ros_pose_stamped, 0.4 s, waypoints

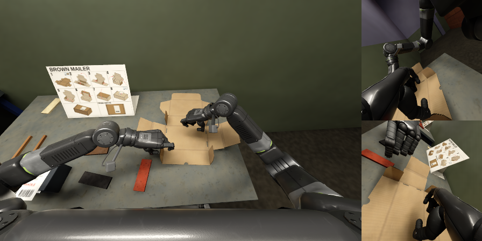R 406 -59 104, -1 0 -100, 36 93 0, 26, tips 16 18 107, 16 76 107, 6 43 74, -10 40 66, -21 39 60. L 274 69 134, 3 -36 -93, -7 93 -36, 26, tips 16 -19 107, 16 -75 108, 6 -44 74, -10 -40 66, -21 -39 60. Base. Head 0 52. Camera 79 1 616, 59 0 -80, 0 -100 0
right_pose: {position: {x: 0.4057, y: -0.0586, z: 0.1036}, orientation: {x: -0.182, y: -0.983, z: 0.001, w: 0.002}}
right_gripper: {position: 0.0262}
right_thumb: {thumb_x: 0.0162, thumb_y: 0.0183, thumb_z: 0.1066}
right_index: {index_x: 0.0162, index_y: 0.0756, index_z: 0.1075}
right_middle: {middle_x: 0.0063, middle_y: 0.0434, middle_z: 0.0742}
right_ring: {ring_x: -0.0099, ring_y: 0.0400, ring_z: 0.0661}
right_little: {little_x: -0.0215, little_y: 0.0392, little_z: 0.0597}
left_pose: {position: {x: 0.2742, y: 0.0691, z: 0.1345}, orientation: {x: -0.039, y: 0.982, z: -0.182, w: 0.008}}
left_gripper: {position: 0.0256}
left_thumb: {thumb_x: 0.0165, thumb_y: -0.0188, thumb_z: 0.1067}
left_index: {index_x: 0.0162, index_y: -0.0751, index_z: 0.1080}
left_middle: {middle_x: 0.0060, middle_y: -0.0435, middle_z: 0.0742}
left_ring: {ring_x: -0.0099, ring_y: -0.0403, ring_z: 0.0660}
left_little: {little_x: -0.0210, little_y: -0.0388, little_z: 0.0598}
base: {forward: 0.0000, left: 0.0000, turn_left: 0.000}
head: {pan: 0.000, tilt: 0.908}

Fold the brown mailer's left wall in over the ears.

right_pose: {position: {x: 0.4049, y: -0.0402, z: 0.0514}, orientation: {x: -0.185, y: -0.983, z: 0.003, w: 0.000}}
right_gripper: {position: 0.0259}
right_thumb: {thumb_x: 0.0162, thumb_y: 0.0181, thumb_z: 0.1066}
right_index: {index_x: 0.0155, index_y: 0.0758, index_z: 0.1074}
right_middle: {middle_x: 0.0063, middle_y: 0.0435, middle_z: 0.0739}
right_ring: {ring_x: -0.0099, ring_y: 0.0401, ring_z: 0.0657}
right_little: {little_x: -0.0213, little_y: 0.0391, little_z: 0.0596}
left_pose: {position: {x: 0.2541, y: 0.0622, z: 0.0839}, orientation: {x: -0.031, y: 0.981, z: -0.191, w: 0.006}}
left_gripper: {position: 0.0254}
left_thumb: {thumb_x: 0.0162, thumb_y: -0.0181, thumb_z: 0.1060}
left_index: {index_x: 0.0165, index_y: -0.0758, index_z: 0.1078}
left_middle: {middle_x: 0.0060, middle_y: -0.0435, middle_z: 0.0743}
left_ring: {ring_x: -0.0099, ring_y: -0.0404, ring_z: 0.0663}
base: {forward: 0.0000, left: -0.0001, turn_left: 0.000}
head: {pan: -0.002, tilt: 0.907}
